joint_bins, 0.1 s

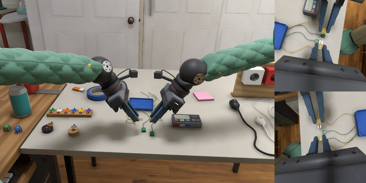R joints 119 62 -121 137 -93 44 16, 594 -160 71, 29 48 -83, 86 -51 0, 15. L joints 110 26 -112 108 -45 53 -63, 634 -105 72, -32 -46 -83, -82 57 0, 15. Torso joints 462. Camera 68 264 516, 74 -49 -46, -55 -84 2

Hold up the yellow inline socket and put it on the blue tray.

130 125 126 127 127 127 132 1 130 127 126 128 130 127 127 0 127
